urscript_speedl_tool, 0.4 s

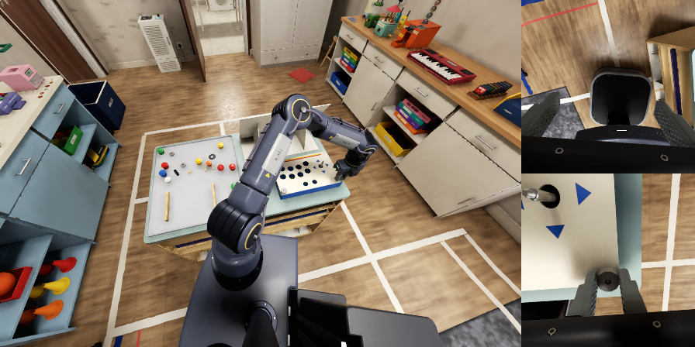R 367 684 429, 0 100 0, 97 0 24, 25. L -467 378 -148, 0 100 0, 12 0 99, 110. Base. Head -83 57. Camera 755, 0 83 55, 100 0 0

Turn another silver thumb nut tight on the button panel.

speedl(in_tool([0.000, -0.001, 0.000, 0.00, 0.01, 1.98]), a=5) # right
rq_move(255) # right
speedl(in_tool([-0.001, 0.000, 0.000, 0.00, 0.00, 0.00]), a=5) # left
rq_move(0) # left
set_base([0.000, 0.000, 0.000])
set_head([0.00, 0.00])
